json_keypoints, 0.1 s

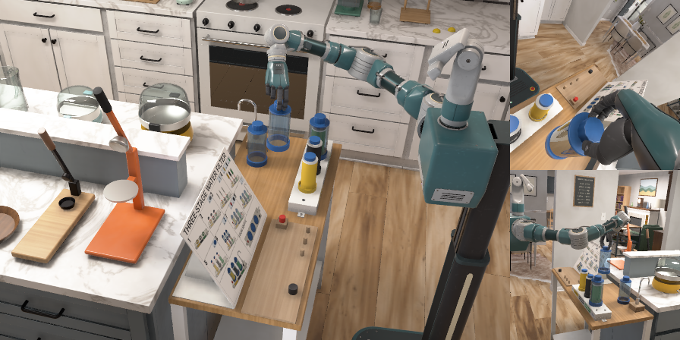R 544 -293 1205, 1 0 -100, -19 98 0, 34, tips 14 21 124, 24 70 125, 5 71 125, -10 43 56, -22 42 51. Base. Camera 415 1377 2185, 10 -79 -60, -99 -14 2
{"arm": {"points": [543.1, -292.9, 1325.2, 549.6, -319.3, 1205.2, 539.3, -266.1, 1205.2], "thumb": [14.4, 21.2, 124.2], "index": [23.8, 70.0, 125.3], "middle": [5.4, 70.8, 125.3], "ring": [-10.0, 43.2, 55.8], "little": [-21.8, 41.8, 50.6]}, "base": [0.0, 0.0, 0.000]}

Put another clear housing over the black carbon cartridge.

{"arm": {"points": [493.6, -313.4, 1350.5, 500.8, -331.1, 1230.4, 486.6, -294.2, 1230.6], "thumb": [16.0, 42.9, 118.4], "index": [21.9, 58.7, 122.4], "middle": [5.4, 60.5, 122.1], "ring": [-10.1, 43.5, 55.6], "little": [-21.4, 41.8, 50.5]}, "base": [-0.1, 0.0, 0.000]}
